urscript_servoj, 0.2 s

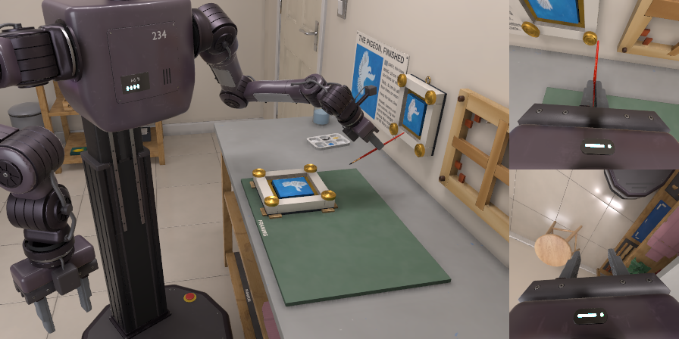R joints 99 70 -111 109 -78 -1 -56, 423 -340 170, 0 0 -100, -9 100 0, 52. L joints -30 31 36 120 -25 -75 79, 375 579 183, 31 64 -70, 90 -44 0, 3. Torso joints 762. Base. Camera 1020 -463 725, -66 58 -47, 66 75 1
servoj([1.7341, 1.2160, -1.9289, 1.9031, -1.3585, -0.0141, -0.9857]) # right
rq_move(134) # right
servoj([-0.5162, 0.5455, 0.6280, 2.0880, -0.4409, -1.3021, 1.3821]) # left
rq_move(247) # left
set_torso([0.762])
set_base([0.000, 0.000, 0.0000])

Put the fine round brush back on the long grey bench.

servoj([1.7351, 1.2203, -1.9287, 1.9086, -1.3593, -0.0156, -0.9844]) # right
servoj([-0.2915, 0.5703, 0.5264, 1.8589, -0.3378, -1.5235, 1.4775]) # left
rq_move(255) # left
set_base([0.000, 0.000, 0.0001])
